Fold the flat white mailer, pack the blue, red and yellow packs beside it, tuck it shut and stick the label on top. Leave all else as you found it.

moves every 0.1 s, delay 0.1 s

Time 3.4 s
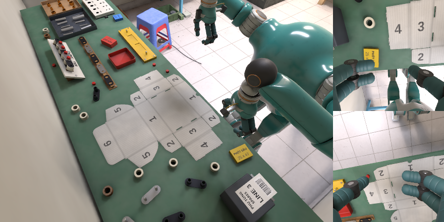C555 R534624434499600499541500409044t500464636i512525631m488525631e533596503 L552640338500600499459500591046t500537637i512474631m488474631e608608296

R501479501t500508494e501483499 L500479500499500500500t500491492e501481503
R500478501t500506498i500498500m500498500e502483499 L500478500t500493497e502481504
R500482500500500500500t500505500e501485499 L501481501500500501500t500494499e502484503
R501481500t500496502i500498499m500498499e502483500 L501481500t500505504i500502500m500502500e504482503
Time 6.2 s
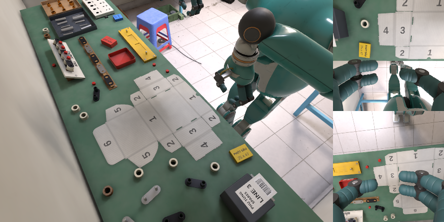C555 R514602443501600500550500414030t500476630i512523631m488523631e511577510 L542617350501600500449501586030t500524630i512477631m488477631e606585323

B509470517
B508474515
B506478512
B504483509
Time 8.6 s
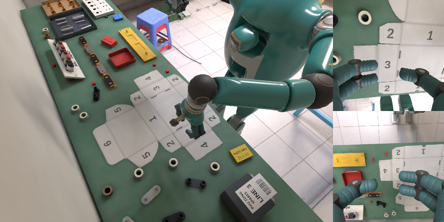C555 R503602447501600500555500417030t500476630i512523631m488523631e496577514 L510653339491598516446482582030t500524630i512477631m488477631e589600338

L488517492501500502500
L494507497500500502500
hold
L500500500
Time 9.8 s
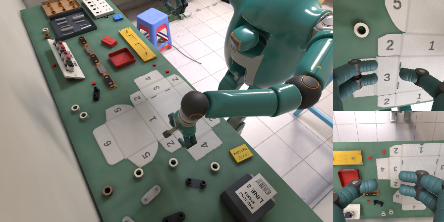C555 R501603443501600496557496418030t500476630i512523631m488523631e496577514 L507657337488598517446479582030t500524630i512477631m488477631e587603339

R493507485493497500500e500502501
R491508482492497501500e500502501
R489509480492496501500e499502500
R487510478491495502500e499503501
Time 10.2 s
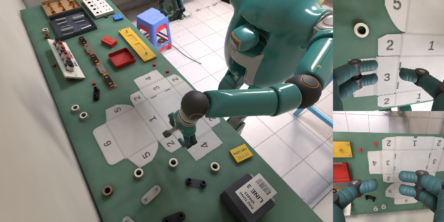C555 R498607435501599485561487422030t500476630i512523631m488523631e496578514 L507657337488598517446479582030t500524630i512477631m488477631e587603340

R485509477489495503500e499504501
R483508476488495504500e500503502
R480511475488494505500e499504501
R478511474488493507500e499504501
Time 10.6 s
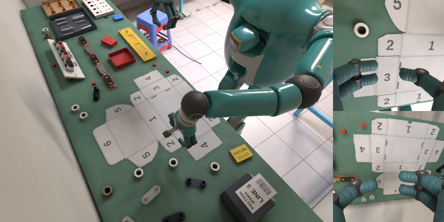C555 R490611424497595468568478430030t500476630i512523631m488523631e495580514 L507657337488598517446479582030t500524630i512477631m488477631e587603340

R476510474488493509500e499504502
R474509474487492511500e499504502
R471509475487491512500e499505503
R469508476486491514500e499505503
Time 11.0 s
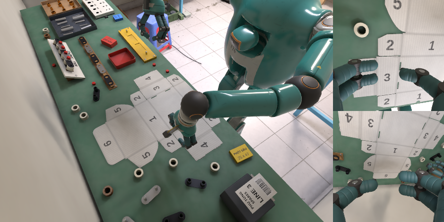C555 R478615412488586450579478443030t500476630i512523631m488523631e495582514 L507657337488598517446479582030t500524630i512477631m488477631e587603339

R468506477486491516500e500504504
R468506479488490518500e499506503
R468505481488489520500e499507502
R469506483489489522500e499507503
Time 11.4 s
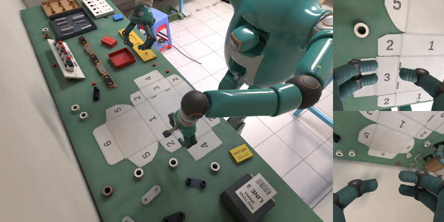C555 R464618402477570433591491459030t500476630i512523631m488523631e494584515 L507657337488598517446479582030t500524630i512477631m488477631e587603339

R470502486489488524500e500505504
R472504489490488525500e499507504
R475502492491488527500e499507504
R479502494492487529500e499508503
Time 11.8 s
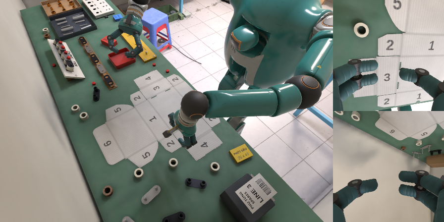C555 R451619397467548419594522475030t500476630i512523631m488523631e494587516 L507657337488598517446479582030t500524630i512477631m488477631e587603339

R482499496491487530500e500506503
R487498497491487530500e499506502
R492495496490487529500e498508499
R499487492488486526500e498510496
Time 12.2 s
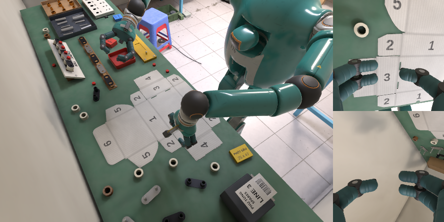C555 R445618395469522407579559487030t500476630i512523631m488523631e493590516 L507658337489598517446479582030t500524630i512477631m488477631e587603339

R507479487487485522500e498508492
R517483484490483517500e496510488
R522486484493482515500e496510487
R527489485496481515500e497508486
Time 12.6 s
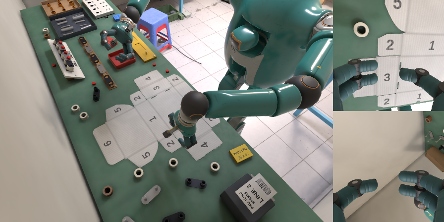C555 R452610388490501400562578494030t500476630i512523631m488523631e492594512 L507658337489598517446479582030t500524630i512477631m488477631e587603339

R530494486499480516500e498505485
R531503488502481517500e498505485
R530509490504481519500e499504485
R528513493506482519500e499503486
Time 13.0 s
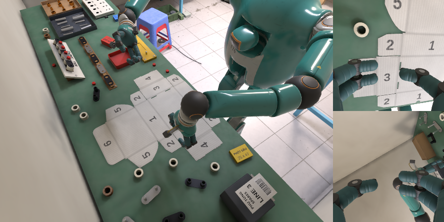C555 R466610383519503402539592511030t500476630i512523631m488523631e491596506 L507657337488598517446479582030t500524630i512477631m488477631e587603339

R526518496508483519500e500503486
R522524498510484518500e500503486
R517525501511485518500e500501486
R512530504513486517500e500503486
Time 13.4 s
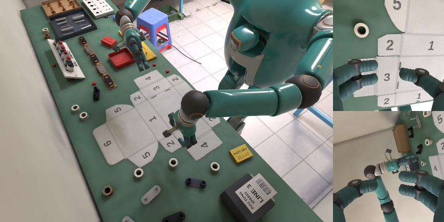C555 R476620383538525411508595530030t500476630i512523631m488523631e491597500 L507657337488598517446479582030t500524630i512477631m488477631e587603340

R508529506514487516500e500502486
R504530508514489515500e501501487
R500531509515490515500e501502487
R495527511515492514500e501501488
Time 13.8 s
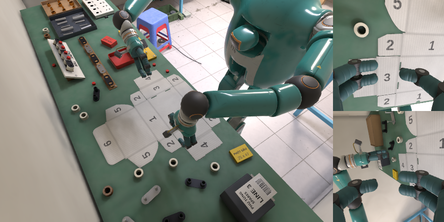C555 R478633386544552426480585548030t500476630i512523631m488523631e492598494 L507657337488598517446479582030t500524630i512477631m488477631e587603340

R493528513516493513500e501501488
R490524514515495513500e502500490
R488522514515496512500e502501490
R487520515515497511500e501501490
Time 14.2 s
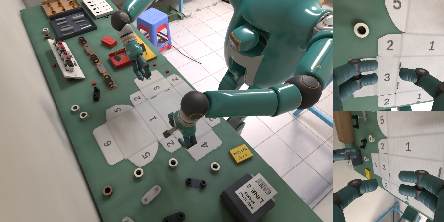C555 R474645393537574444460567563030t500476630i512523631m488523631e492598489 L507657337488598517446479582030t500524630i512477631m488477631e587603340

R486519514514498510500e501502490
R485514514513499510500e502500492
R486512514512499509500e502500492
R487511513511500508500e501502493
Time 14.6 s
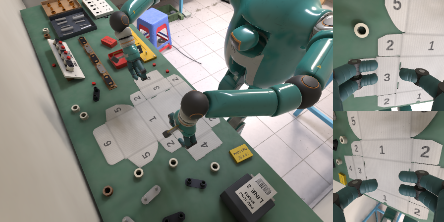C555 R468652400527588462450547573030t500476630i512523631m488523631e493599486 L507657337488598517446479582030t500524630i512477631m488477631e587603340

R487509513511500508500e501502493
R488507511510500507500e501500494
R490505510508501506500e501500495
R491505509507501505500e501501496
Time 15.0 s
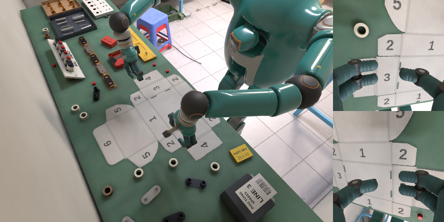C555 R462656405517595475447530579030t500476630i512523631m488523631e493600483 L507658337488598517446479582030t500524630i512477631m488477631e587603340

R492502508506501504500e501499496
R494504506505501503500e500501496
R496501504503500502500e500500498
R497500502502500502500e501500499
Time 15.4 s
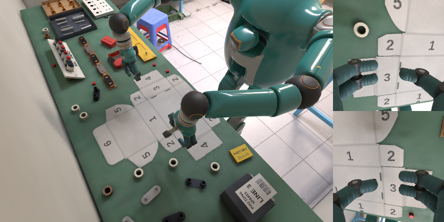C555 R460657408512598482446522581030t500476630i512523631m488523631e493600482 L507657337488598517446479582030t500524630i512477631m488477631e587603339

hold
hold
hold
hold
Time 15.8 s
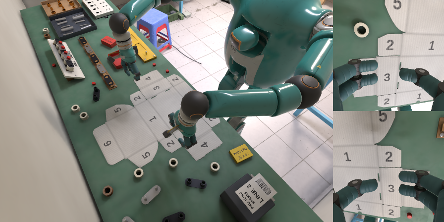C555 R459657408511598483446521582030t500476630i512523631m488523631e494600482 L507657337488598517446479582030t500524630i512477631m488477631e587603340

hold
R499506501 L499506500
R498514500 L499514500
R497528500 L498528500
R497537500 L497537499
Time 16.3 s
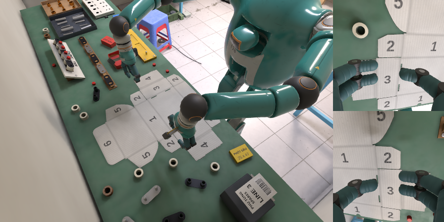C555 R458663408511598482446521582030t500476630i512523631m488523631e494603481 L506663337488598517447479582030t500524630i512477631m488477631e586606340

R497540500 L497539499501500500500
R497535500500500500500 L498535500
R498529500 L499529500
R499522500 L500522500
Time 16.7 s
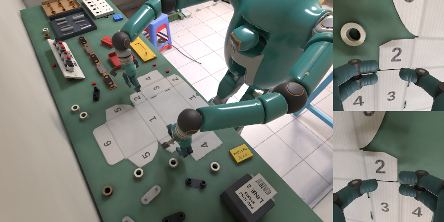C555 R457679408512598483446521582030t500476630i512523631m488523631e495611478 L505679337489598518447479582030t500524630i512477631m488477631e584614343

R500513499 L500513500
R500508500 L500508500
R500504500 L500504500
hold
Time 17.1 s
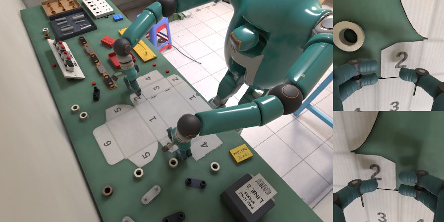C555 R457683408511598483446521582030t500476630i512523631m488523631e495614478 L505683337488598518447479582030t500524630i512477631m488477631e584616344

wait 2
R500500500
R500501500 L500501500
L500502500
R500502499 L500502500
R500502499 L500502500
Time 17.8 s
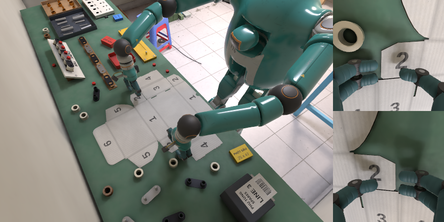C555 R457684408511598483446521582030t500476630i512523631m488523631e496614477 L505684337488598518447479582030t500524630i512477631m488477631e584617344

R501502500
R500502500 L499502501
R500502500
L500501500
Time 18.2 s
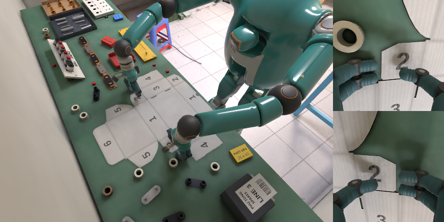C555 R457685408511598483446521582030t500476630i512523631m488523631e496614477 L505684337488598518447479582030t500524630i512477631m488477631e583617344

hold
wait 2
L500501500
R500501500 L500502500
R500502500 L500502501
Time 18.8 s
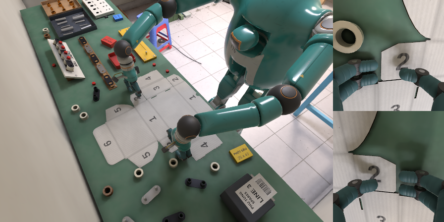C555 R457685408511598483446521582030t500476630i512523631m488523631e496614477 L505685337488598518447479582030t500524630i512477631m488477631e583617344

R500502499 L499502501
R500502499
R500502500 L500502500
R500502500 L500502501
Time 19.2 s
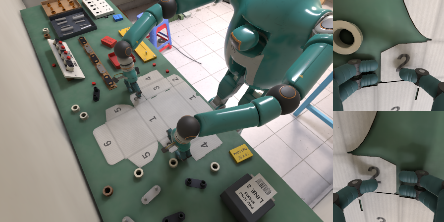C555 R457686408511598483446521582030t500476630i512523631m488523631e496615477 L505685337488598518447479582030t500524630i512477631m488477630e583618345

R500502500 L500503501
hold
R500501500
hold
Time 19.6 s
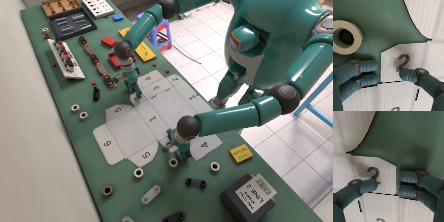C555 R458686408511598483446521582030t500476630i512523631m488523631e496615476 L505686337488598518446479582030t500524630i512477630m488477630e583618345

Lm500499501
Lm500499502
Li500499502
R500501499
hold
R500502500
hold
Ri500501500m500501500
R500502499
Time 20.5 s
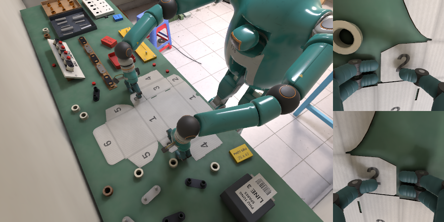C555 R458687408511598483446521582029t500476630i512522630m488522630e496616476 L505686337488598517446479582030t500524629i512477631m488477630e583618345

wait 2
Rm500501501 Lm500498502
hold
Ri500501501
Rm500502502
R501501499 L499503501i500499501
R502501497 L498503503
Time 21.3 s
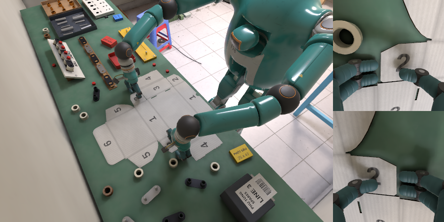C555 R458687408511598483446521582030t500476630i512523630m488523630e496615476 L505685337488598517446479582030t500524629i512477631m488477631e583618345

R502502496i500501501 L497503505
R503502495 L497503506m500499501
R503502494 L497503505
R503502494m500500501 L496503505i500499500
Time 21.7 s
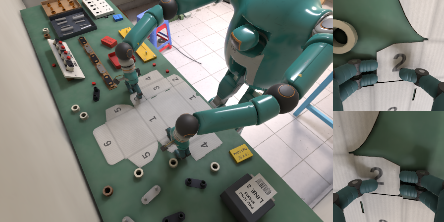C555 R459687406511598483446520582031t500476630i512524631m488524631e497615475 L504685339489598517446479582031t500524629i512476631m488476631e582618346

R504502494 L496503506
R499501500500500500500i500498500 L499501500500500500500i500501500m500501501
R499502500 L500502499
Ri500497499m500498500 Li500503500m500502501
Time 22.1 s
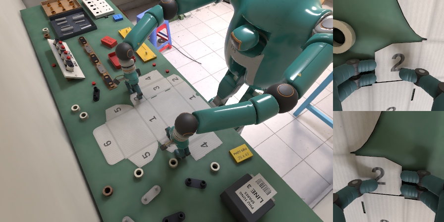C555 R458687406511598483447520582031t500476630i512524631m488524631e497615475 L504685339489598517446480582032t500524629i512476631m488476631e582617346

Lm500502501
Rm500498500 Lm500502500
hold
Li500502499
R502500500499499499500 L500500502m500502500
R505496500498499498500i500498499 L500496503501500501500
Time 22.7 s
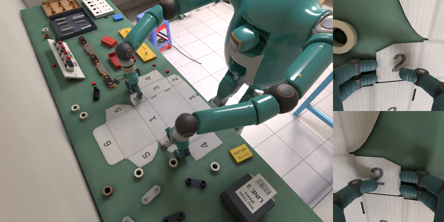C555 R459686406511598483446520582031t500476630i512524631m488524631e496615475 L504685339489598517446480582031t500524629i512477631m488476631e582617345

R505490499 L500491504
R504485497 L498486505501501500500
R505483494i500497499 L496483507m500503499
R506483491m500497499 L494482509i500503499
